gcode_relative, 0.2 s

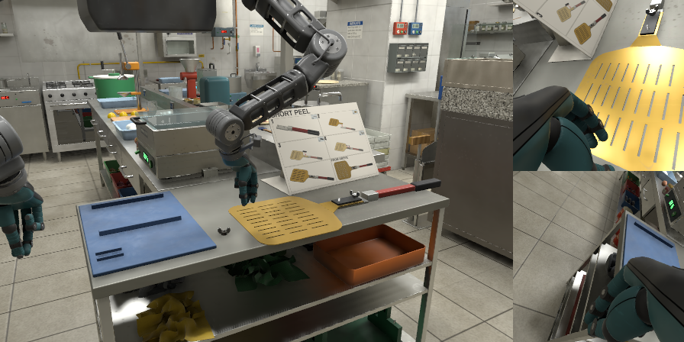R 321 -386 135, 18 -3 -98, -93 31 -18, 0, tips 15 42 125, 24 51 126, 7 51 125, -10 41 61. L 236 143 89, 18 -9 -98, 63 -75 19, 28, tips 15 -25 124, 24 -68 126, 7 -68 125, -10 -40 66. Base. Camera 1094 -365 484, -81 51 -30, 53 85 -1

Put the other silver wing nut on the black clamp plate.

T2 G91 G1 X-5.1 Y-38.2 Z-12.1 A2.9 B6.0 C1.9 S28.8
